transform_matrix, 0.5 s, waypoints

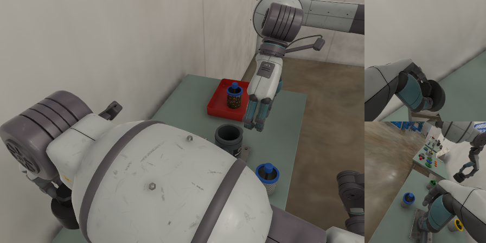R 558 102 964, 0 -1 -100, 34 94 0, 38, tips 21 29 153, 30 87 154, 5 87 154. L 924 452 1023, -1 1 -100, -97 23 1, 45, tips 22 -25 153, 30 -92 155, 6 -90 154. Camera 593 670 1448, 25 -71 -66, -96 -25 -9
right matrix: -0.939 0.344 0.004 0.558 0.344 0.939 -0.006 0.102 -0.006 -0.005 -1.000 0.964; gripper: 0.038; thumb: 0.021 0.029 0.153; index: 0.030 0.087 0.154; middle: 0.005 0.087 0.154
left matrix: -0.234 -0.972 -0.005 0.924 -0.972 0.234 0.005 0.452 -0.004 0.006 -1.000 1.023; gripper: 0.045; thumb: 0.022 -0.025 0.153; index: 0.030 -0.092 0.155; middle: 0.006 -0.090 0.154

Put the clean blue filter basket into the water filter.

right matrix: -0.939 0.343 0.006 0.525 0.343 0.939 0.000 0.200 -0.006 0.002 -1.000 0.927; middle: 0.006 0.087 0.154
left matrix: -0.234 -0.972 -0.005 0.924 -0.972 0.234 0.005 0.452 -0.003 0.006 -1.000 1.024; gripper: 0.031; thumb: 0.024 -0.052 0.146; index: 0.029 -0.073 0.150; middle: 0.007 -0.082 0.152
